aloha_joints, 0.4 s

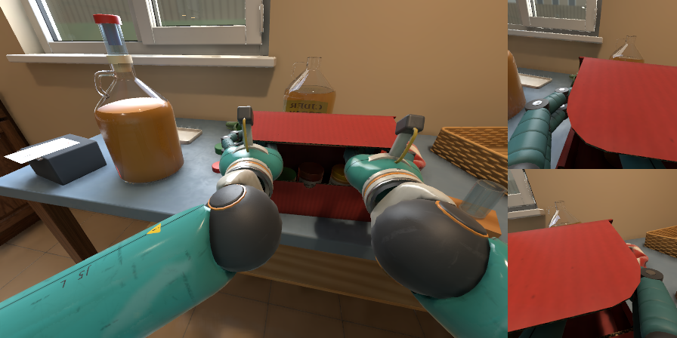R joints 23 16 -37 105 -52 -55 162, 556 -111 126, 99 -8 -11, -9 -99 -6, 0, tips 0 8 141, 12 25 146, -12 23 147. L joints 25 13 -42 103 -58 -63 163, 544 89 130, 99 15 -9, 15 -99 4, 0, tips 0 -9 140, 12 -22 146, -12 -24 146. Torso joints 473. Base. Head 12 32. Camera 195 19 286, 83 17 -53, 21 -98 0
[0.442, 0.222, -0.727, 1.804, -1.007, -1.101, 2.852, 0.00, 0.000, -0.009, 0.140, 0.012, -0.022, 0.146, -0.012, -0.024, 0.146, 0.407, 0.276, -0.643, 1.835, -0.905, -0.965, 2.822, 0.00, 0.000, 0.008, 0.141, 0.012, 0.025, 0.146, -0.012, 0.023, 0.147, 0.473, 0.000, 0.000, 0.000, 0.207, 0.556]

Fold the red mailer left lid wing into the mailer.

[0.444, 0.221, -0.730, 1.798, -0.992, -1.096, 2.845, 0.00, 0.000, -0.025, 0.127, 0.012, 0.006, 0.136, -0.012, -0.016, 0.144, 0.360, 0.243, -0.589, 1.852, -0.902, -0.900, 2.766, 0.09, 0.000, -0.005, 0.143, 0.012, 0.032, 0.146, -0.012, 0.030, 0.147, 0.473, 0.000, 0.000, 0.000, 0.207, 0.556]
